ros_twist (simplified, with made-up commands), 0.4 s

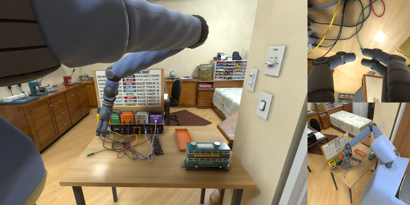R 634 -144 128, -4 30 -95, -99 -12 0, 14, tips 0 -19 158, 15 17 160, -15 17 160. Base. Camera -122 -425 556, 95 -4 -31, -5 -100 -2

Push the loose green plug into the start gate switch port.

twist: {linear: {x: -0.057, y: 0.144, z: -0.133}, angular: {x: 0.11, y: 0.03, z: 0.75}}
gripper: {position: 0.014}
thumb: {thumb_x: 0.000, thumb_y: 0.000, thumb_z: 0.000}
index: {index_x: 0.000, index_y: 0.000, index_z: 0.000}
middle: {middle_x: 0.000, middle_y: 0.000, middle_z: 0.000}
cmd_vel: {linear: {x: 0.000, y: 0.000}, angular: {z: -0.002}}
